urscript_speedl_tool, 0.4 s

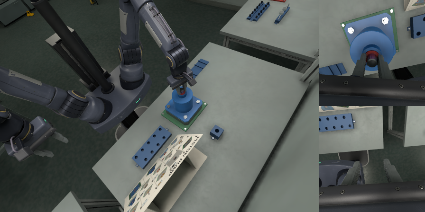R -441 446 152, 0 100 0, -66 0 -75, 50. L -14 646 471, 0 100 0, -87 0 -48, 24. Base. Camera 1649, -17 84 51, 98 19 0

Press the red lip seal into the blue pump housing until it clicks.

speedl(in_tool([0.003, 0.000, 0.001, 0.00, 0.00, 0.00]), a=5) # right
rq_move(139) # right
speedl(in_tool([-0.002, -0.004, -0.055, 0.00, 0.01, 0.00]), a=5) # left
rq_move(200) # left
set_base([0.000, 0.000, 0.000])
